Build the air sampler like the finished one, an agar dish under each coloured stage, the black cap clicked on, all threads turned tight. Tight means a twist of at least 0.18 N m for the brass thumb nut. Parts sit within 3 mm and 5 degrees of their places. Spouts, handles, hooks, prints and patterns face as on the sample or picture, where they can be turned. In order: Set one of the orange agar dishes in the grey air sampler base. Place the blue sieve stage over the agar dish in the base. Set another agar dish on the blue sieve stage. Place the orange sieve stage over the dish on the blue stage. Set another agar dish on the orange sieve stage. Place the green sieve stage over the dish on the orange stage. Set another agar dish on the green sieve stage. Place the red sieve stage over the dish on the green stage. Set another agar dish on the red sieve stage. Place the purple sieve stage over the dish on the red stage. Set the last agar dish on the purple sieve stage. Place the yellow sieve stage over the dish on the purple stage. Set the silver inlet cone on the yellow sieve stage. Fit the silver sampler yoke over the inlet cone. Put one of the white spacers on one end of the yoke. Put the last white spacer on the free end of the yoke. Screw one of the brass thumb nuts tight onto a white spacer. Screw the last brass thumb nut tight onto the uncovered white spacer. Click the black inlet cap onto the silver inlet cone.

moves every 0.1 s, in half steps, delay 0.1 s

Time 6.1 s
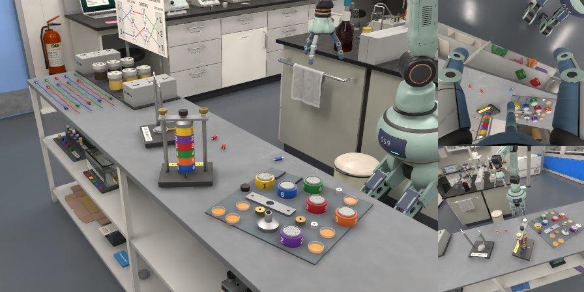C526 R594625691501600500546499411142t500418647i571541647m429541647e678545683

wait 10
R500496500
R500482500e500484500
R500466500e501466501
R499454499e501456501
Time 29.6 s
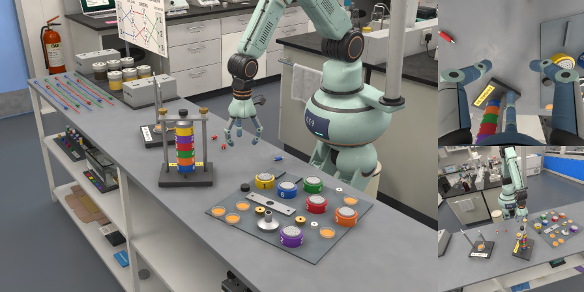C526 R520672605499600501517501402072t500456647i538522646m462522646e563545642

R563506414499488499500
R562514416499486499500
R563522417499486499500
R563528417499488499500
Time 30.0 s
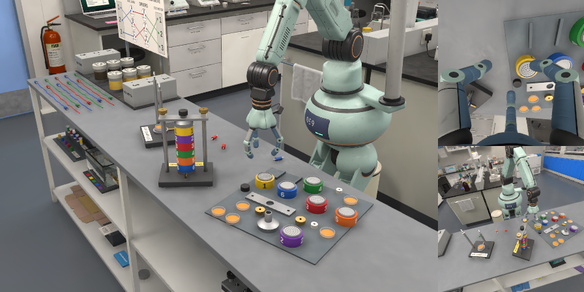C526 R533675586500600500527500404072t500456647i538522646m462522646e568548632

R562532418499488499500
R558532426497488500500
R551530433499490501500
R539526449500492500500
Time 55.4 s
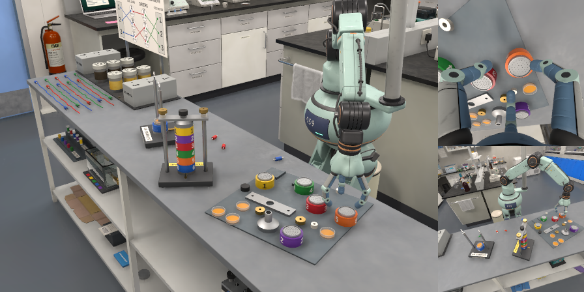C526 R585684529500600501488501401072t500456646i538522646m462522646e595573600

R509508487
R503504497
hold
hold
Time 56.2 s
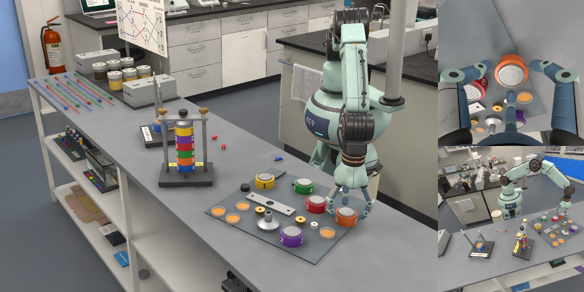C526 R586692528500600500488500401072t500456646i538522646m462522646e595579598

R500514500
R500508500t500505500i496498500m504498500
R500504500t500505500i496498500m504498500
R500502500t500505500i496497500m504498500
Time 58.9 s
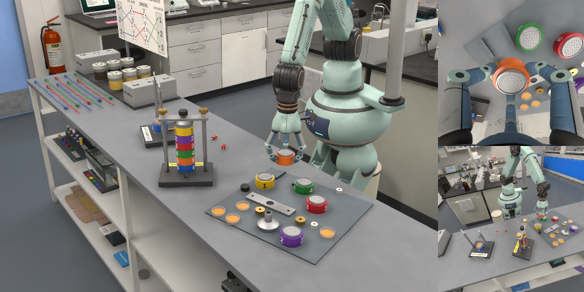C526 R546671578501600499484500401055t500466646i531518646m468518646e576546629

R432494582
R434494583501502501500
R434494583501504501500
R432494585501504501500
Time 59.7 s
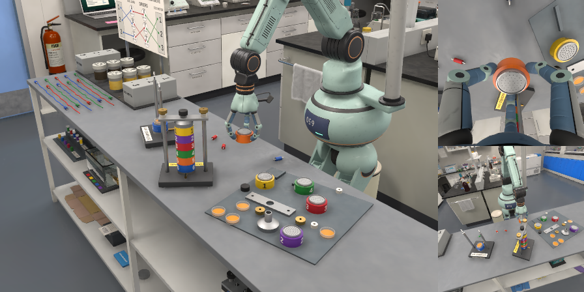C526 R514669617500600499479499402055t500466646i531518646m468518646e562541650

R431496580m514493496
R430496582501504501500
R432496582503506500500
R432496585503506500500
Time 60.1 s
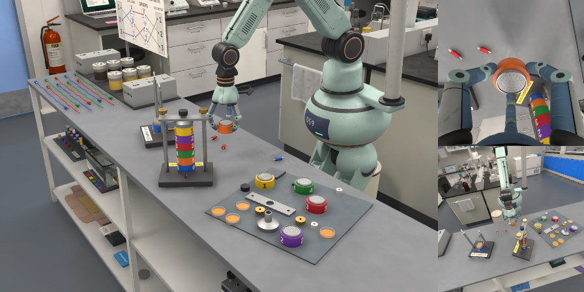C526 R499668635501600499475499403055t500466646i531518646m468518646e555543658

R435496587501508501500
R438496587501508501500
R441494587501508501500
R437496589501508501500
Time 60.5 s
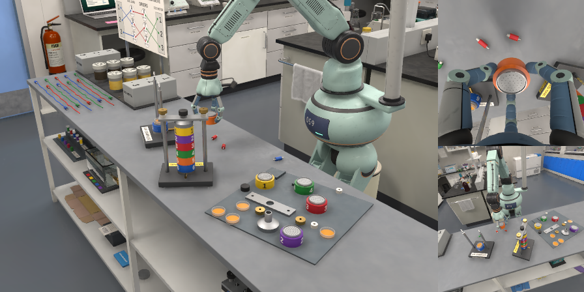C526 R485667654500600500470500405055t500466646i531518646m468518646e548546667

R432498582501508501500
R424500574
R415502563
R407504550500498500500
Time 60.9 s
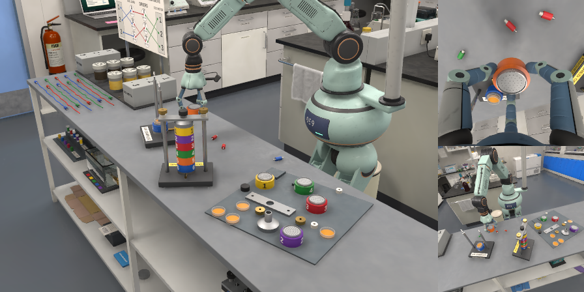C526 R469667670500600500466500406055t500466646i531518646m469518646e539554674

R401508534500494500500
R397510520501490501500
R404510509500490503500
R421510503500492503500
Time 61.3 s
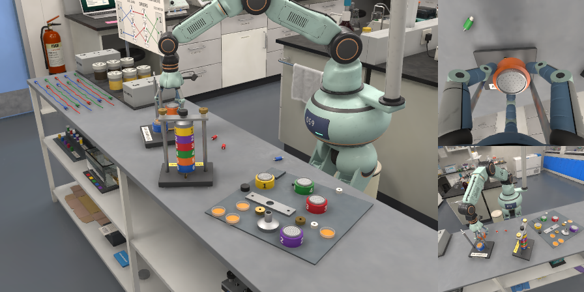C526 R447669676501600500472500404055t500466646i531518646m468518646e527574678

R443510499500492503500
R463508499
R482502499
hold
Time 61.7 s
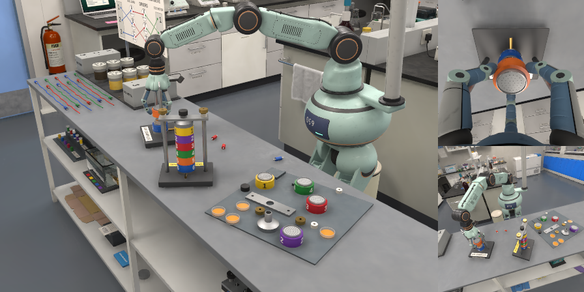C526 R439671676500600500476500403055t500466646i531518646m469518646e522586678

hold
hold
R499514499
R499528501
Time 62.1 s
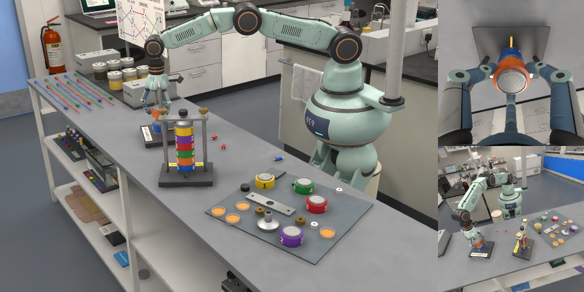C526 R438672676500600500476500403055t500466646i531518646m468518646e522587678

R499530501
R500524500
R500520500
R500514500
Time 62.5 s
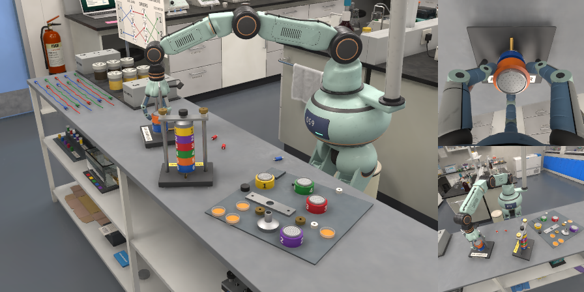C526 R438678676500600500476500403055t500466646i531518646m469518646e521590678

R500510500
R500508500
R500506500
hold
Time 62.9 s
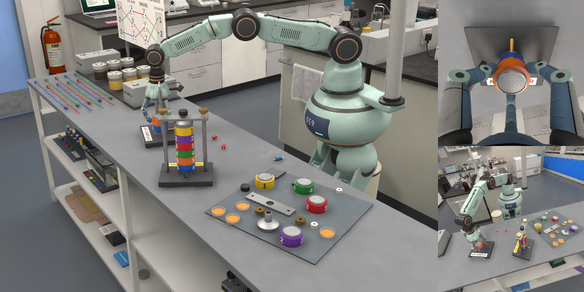C526 R438680676500600500476500403055t500466646i531518646m468518646e521591678

hold
Rt500505499i493496498m507496498
Rt500499500i500500501m501500500
Rt500498500i502501500m498501500
Rt500496500i504502500m497502500
Rt500494500i505503500m496503500
Ri504502500m496502500
Ri502501500m498501500
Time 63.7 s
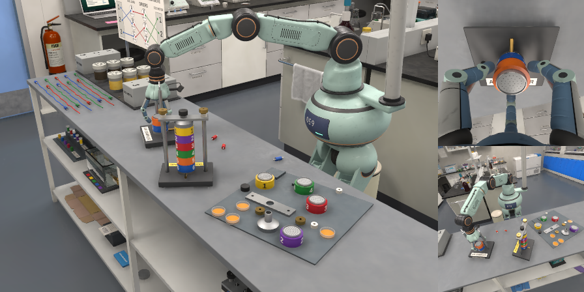C526 R438680676500600500476500403067t500459646i536521647m464521646e521591678

hold
R500498500t500498500i502501500m499501500
R500494500t500498500
R500486500
R500478500
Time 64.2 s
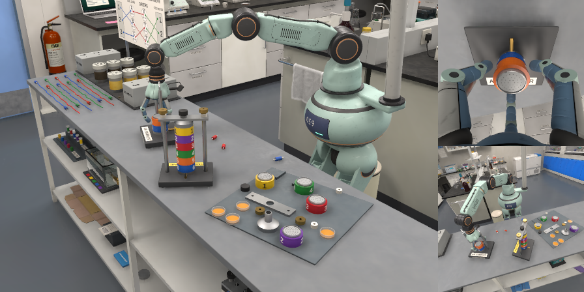C526 R438678676500600500476500403071t500457646i538522647m463522646e521590678

R504474501m499500500
R511474500500502500500
R527472500500508500500
R547468500500514500500
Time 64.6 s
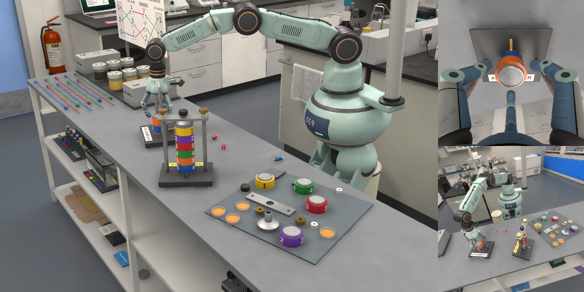C526 R441673676499600500473499404071t500457646i538522647m462522646e524582678

R568464495501518499500
R587460485501524499500
R594462472499528499500
R596468455499528499500
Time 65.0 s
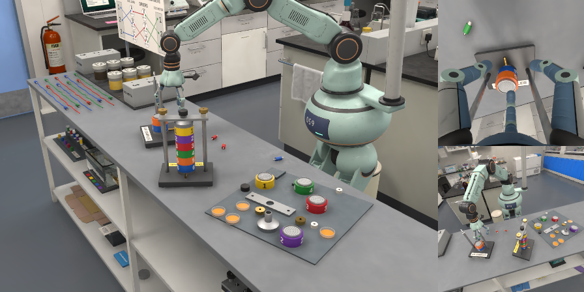C526 R456666674499600500459500409071t500457646i538522647m462522646e531566677

R590482439500528497500t500505500i495498500m504498500
R578496422500526497500
R563506411499522499500t500505500i496497500m504498500
R556512404499520499500t500505500i496497500m504498500
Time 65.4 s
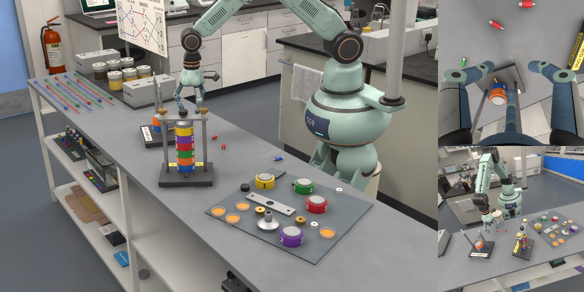C526 R476663657499600500440499420063t500461646i534520647m465520646e545549668

R554514403499520499500t500505500i496497500m504498500
R554512403499520499500i496498500m504498500
R557510403499520499500i496498499
R556510404499522499500t500506499i492495498m508495498
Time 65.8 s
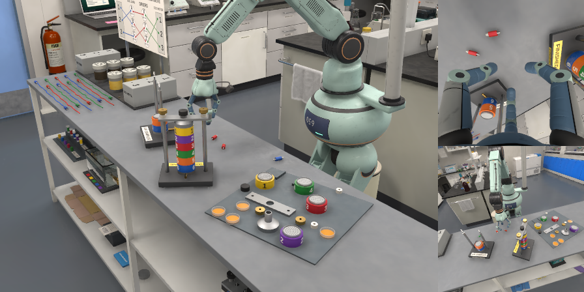C526 R488666635499600500428500430053t500466646i530517647m469518646e550547658

R556510404499522499500t500500501i499500500m501499500
R557510403499522499500t500499500
R553510405499522499500i504502501
R550512405499520499500t500499500
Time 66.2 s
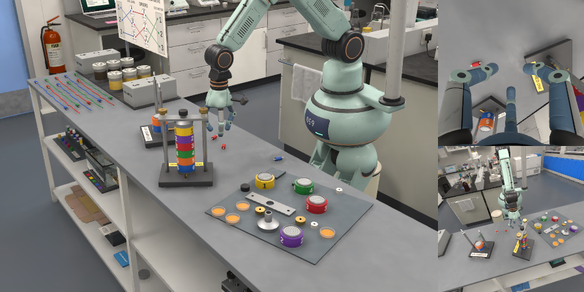C526 R500668614500600500418500443051t500466646i528517646m471517646e555547648

R551512400500520500500
R547510399500520500500
R538510397497518500500
R527516397497514500500
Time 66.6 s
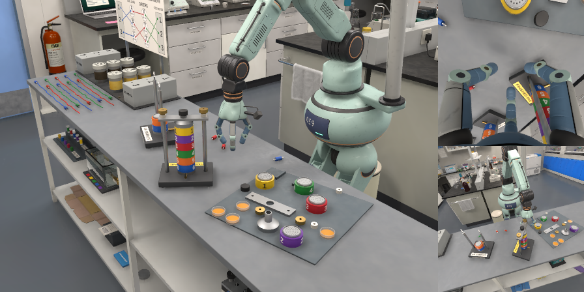C526 R510670592500600501410500456052t500466647i530517647m471517646e559552637

R519522395499512499500
R511530393499510499500
R507536395497508500500
R503540397499508501500
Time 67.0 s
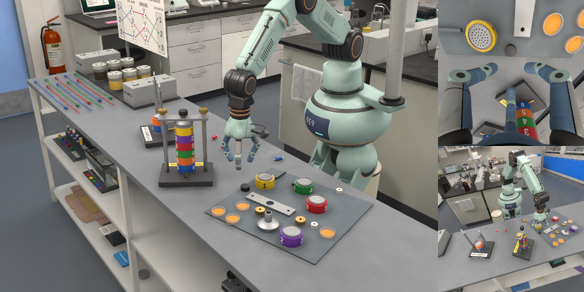C526 R513677569500600500407500463052t500466647i530517647m471517646e559565623

R500540402499506501500
R501538408497504500500
R501532425497504500500
R501526449
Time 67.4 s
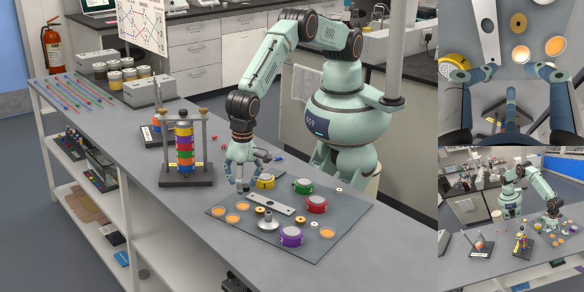C526 R513684551500600500406500467052t500466647i530517647m471517646e559579614

R499518472499502501500
R500508489
hold
hold
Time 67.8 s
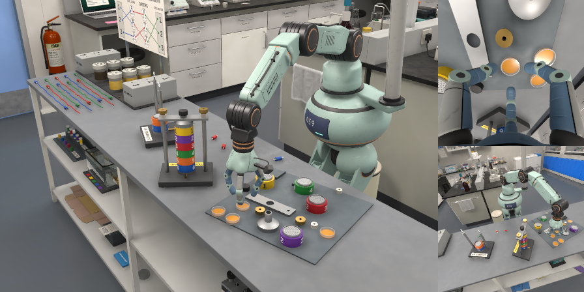C526 R513687545500600500405500468052t500466647i530517647m471517646e559589610

hold
R500502500500506500500
R503508500500510500500
R503520500
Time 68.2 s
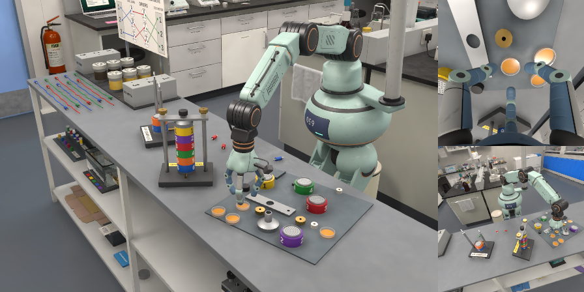C526 R514688545500600500404500472052t500466647i530517647m471517646e559589610

R500530500500502500500
R500532500
R500526500t500505500i496498500m504498500
R500516500
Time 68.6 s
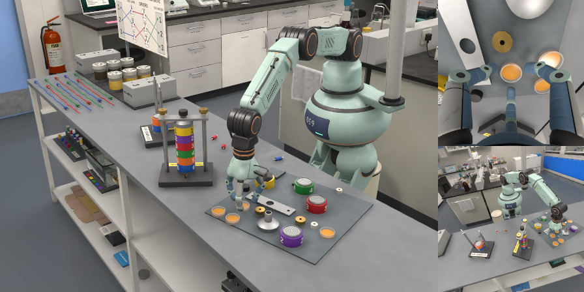C526 R514694545500600500404500473050t500467647i529516647m471517646e559593609

R500510500t500505500i496498500m504498500
Rt500505500i496498500m504498500
Rt500505500i496498500m504498500
Rt500505500i496498500m504498500
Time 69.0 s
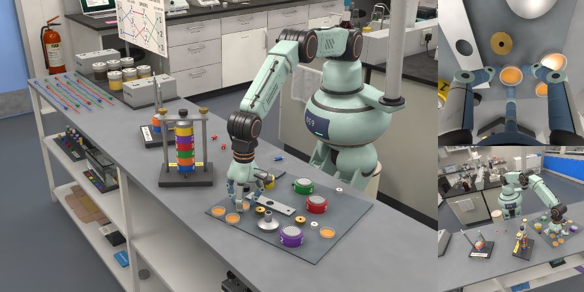C526 R514695545500600500404500473039t500474647i524514647m476514646e559594609

Rt500503500i496497500m504498500
Rt500503499i496498499m503498499
Rt500506497i492495496m507495496
Rt500509496i488494495m511493495
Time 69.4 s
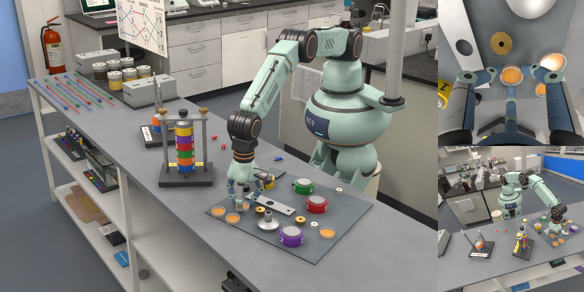C526 R514695545500600500404500473036t500475647i523513647m477513647e559594609

Ri489494495
R500498503m510494496
R500488508
R498474520500498500500
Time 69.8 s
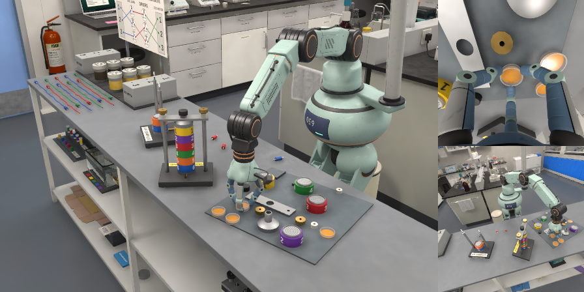C526 R514694546500600500404500473035t500476646i522513646m477513646e559592609

R497462541500496500500
R497456565501494499500
R496454581501492499500
R495456594500490500500
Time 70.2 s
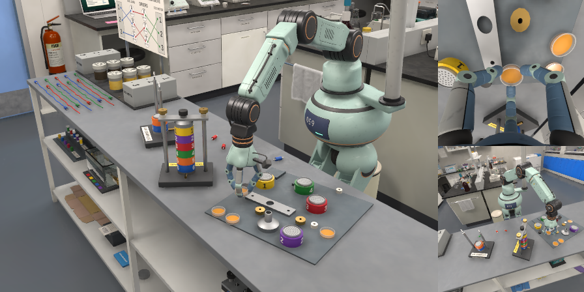C526 R513685559500600500405500469035t500476646i522513646m477513646e558576617

R494458601500490500500
R491462604501490499500
R487468605501488499500
R484472608503486500500
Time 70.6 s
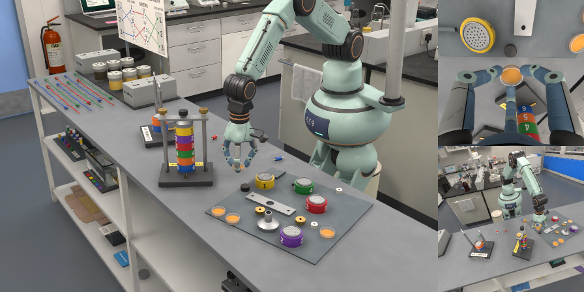C526 R511677581500600499408499461035t500476646i522513646m477513646e557559630

R477480607503484500500
R470486603501480499500
R460488599501476499500
R453486598503474500500
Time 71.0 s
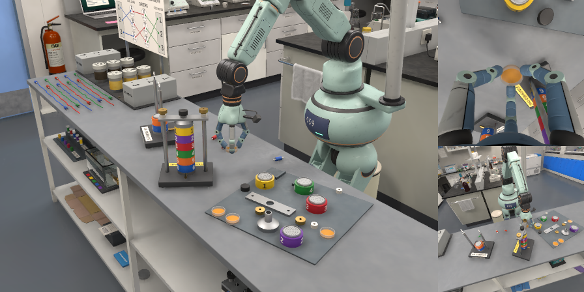C526 R506673602500600499414500449035t500476646i522513646m477513646e556552639

R450486598501474501500
R450488598501474501500
R447486595503476500500
R446488594503476500500
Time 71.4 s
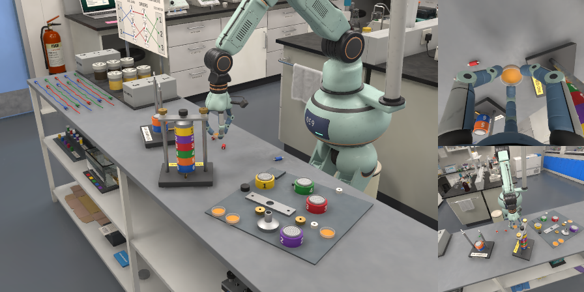C526 R494670626500600500427500432035t500476646i522513646m477513646e551548653

R443490594501478501500
R444490596501480501500
R446488597501482501500
R449488597501484501500
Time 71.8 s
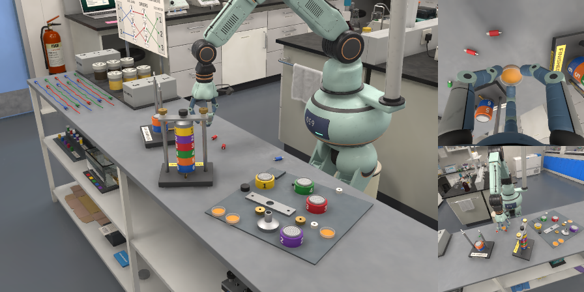C526 R482668647500600499438499421035t500476646i522513646m477513646e546549663

R446490597501484499500
R441492590501484499500
R429494579501482501500
R416496570501478501500
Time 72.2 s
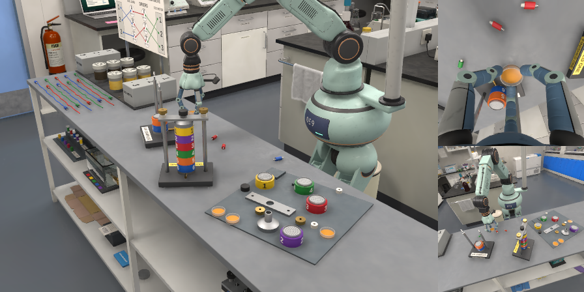C526 R469666666501600499449500414035t500476646i522513646m477513646e540554673

R404500550501474501500
R397502535501472501500
R405506521501474501500
R417508510501478501500
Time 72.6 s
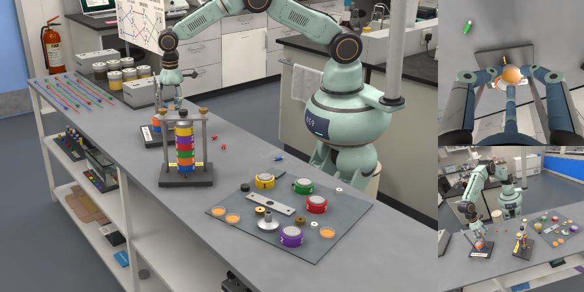C526 R448666675501600500467500405035t500476646i522513646m477513646e528572677

R439506504500484503500
R460506502500490503500i491493496m511495496
R480504501
hold
